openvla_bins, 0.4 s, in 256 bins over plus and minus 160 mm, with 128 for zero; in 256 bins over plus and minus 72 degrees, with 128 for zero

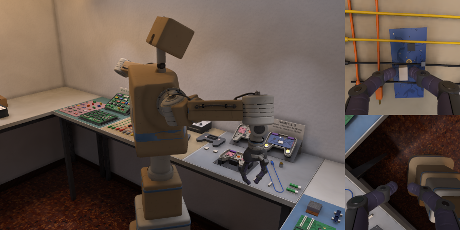R 316 259 1169, 1 94 35, -99 7 -15, 15, tips 0 -16 146, 0 16 147. L -128 105 1940, 0 94 35, 56 -29 78, 19, tips 0 18 146, 0 -18 147. Base. Camera 793, 0 -94 -35

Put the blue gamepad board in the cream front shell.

128 128 128 128 128 128 30 128 128 128 128 128 128 129 127 129 128 128 128 33 128 126 128 128 131 128 128 128 128
